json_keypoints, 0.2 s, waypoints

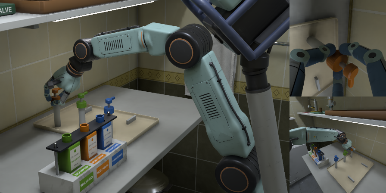R 588 -278 960, 58 -28 -76, 38 -74 56, 26, tips 0 -12 147, 10 5 147, -33 19 148. Base. Camera 207 1044 1428, 5 -95 -32, -100 -5 0
{"arm": {"points": [518.7, -243.7, 1051.8, 579.7, -260.8, 947.3, 596.8, -294.5, 972.8], "thumb": [0.0, -12.4, 146.5], "index": [10.4, 5.4, 146.9], "middle": [-33.0, 19.2, 147.5]}, "base": [0.0, 0.0, 0.000]}

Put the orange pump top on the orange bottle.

{"arm": {"points": [517.0, -243.8, 1059.2, 579.5, -262.2, 956.3, 595.1, -293.3, 979.9], "thumb": [0.0, -11.4, 145.5], "index": [9.9, 5.6, 146.7], "middle": [-29.3, 16.8, 146.6]}, "base": [0.0, -0.1, 0.000]}
